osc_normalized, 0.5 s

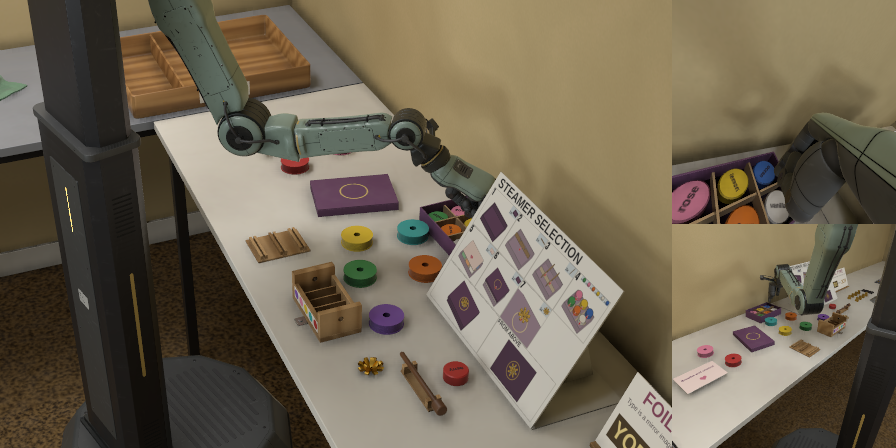R 543 -452 86, 19 -1 -98, 49 -87 11, 0, tips 27 53 97, 24 57 149, 8 52 90, -14 48 80. Base. Camera -875 -1869 1390, 49 67 -55, 80 -59 0

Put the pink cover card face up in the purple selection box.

[-0.272, 0.212, 0.052, 0.202, -0.055, -0.045, 1.00, 0.000, 0.000, 0.000, 0.000, 0.000, 0.000, 0.000, 0.000, 0.000, 0.000, 0.000, 0.000, 0.000, 0.000, 0.000]
